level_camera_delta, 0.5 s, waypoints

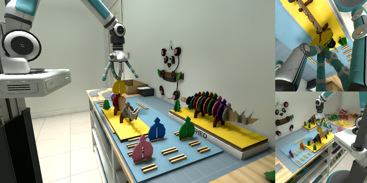R -110 111 856, -1 100 0, -41 0 91, 2, tips 0 -9 146, 90 -29 145, 6 7 147, -6 7 146, -100 -33 140. Base. Camera 371, 0 22 97, 100 1 0

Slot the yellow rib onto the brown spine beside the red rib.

R500513500501500499506t500522484i500500500m488484486r513483486l500500500 B500500500
